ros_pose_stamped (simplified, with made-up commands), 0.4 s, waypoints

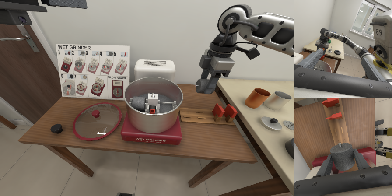R 484 -196 200, 0 0 -100, -100 1 0, 55. L 344 163 451, -4 -100 -7, -99 3 12, 110. Base. Head 4 42. Camera 124 6 446, 74 5 -67, 7 -100 0
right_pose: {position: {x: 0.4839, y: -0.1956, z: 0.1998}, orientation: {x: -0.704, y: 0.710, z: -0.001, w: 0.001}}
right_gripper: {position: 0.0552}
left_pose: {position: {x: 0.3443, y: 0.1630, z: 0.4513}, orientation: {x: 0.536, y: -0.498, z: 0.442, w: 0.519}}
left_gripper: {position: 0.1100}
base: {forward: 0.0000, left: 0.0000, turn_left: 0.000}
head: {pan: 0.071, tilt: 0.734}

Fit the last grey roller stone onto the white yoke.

right_pose: {position: {x: 0.4584, y: -0.0969, z: 0.2437}, orientation: {x: -0.703, y: 0.711, z: -0.002, w: 0.001}}
right_gripper: {position: 0.0452}
left_pose: {position: {x: 0.3440, y: 0.1632, z: 0.4513}, orientation: {x: 0.536, y: -0.498, z: 0.442, w: 0.519}}
head: {pan: 0.060, tilt: 0.732}
